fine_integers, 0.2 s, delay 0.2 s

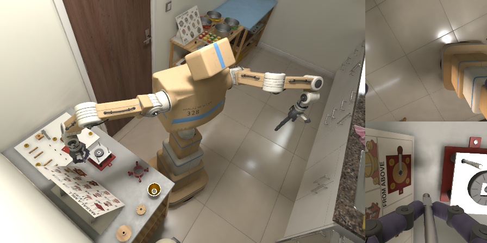R -63 -683 161, 0 0 -100, -43 90 0, 5, tips 0 -9 146, 0 12 146. L 386 415 402, 0 0 -100, 0 -100 0, 126, tips 0 75 146, 0 -74 147. Base. Camera 643 -555 1305, -48 38 -79, 50 86 10
-6300,-68318,16081,6948,-30616,42,509,0,-950,14565,0,1219,14612,38596,41519,40215,-31413,5,52,12610,0,7452,14604,0,-7407,14654,0,0,0

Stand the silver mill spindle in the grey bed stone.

-6418,-68422,16019,6950,-30630,30,0,0,-130,14223,0,-73,14057,38456,41383,40321,-31397,6,13,12610,0,7452,14604,0,-7407,14654,3994,1786,4
